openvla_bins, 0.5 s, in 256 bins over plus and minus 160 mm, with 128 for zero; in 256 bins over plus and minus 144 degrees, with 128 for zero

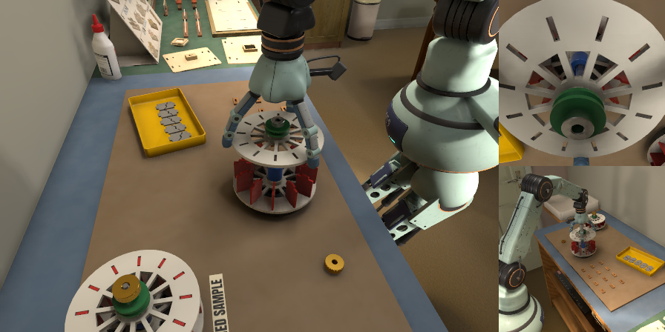R 48 -50 571, 1 75 66, -36 62 -70, 142, tips 0 -88 143, 73 42 145, -75 42 144. Base. Camera 487, 0 -75 -66

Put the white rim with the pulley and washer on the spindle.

128 131 130 128 128 128 254 128 128 128 129 127 128 128 128 128 128 128 128
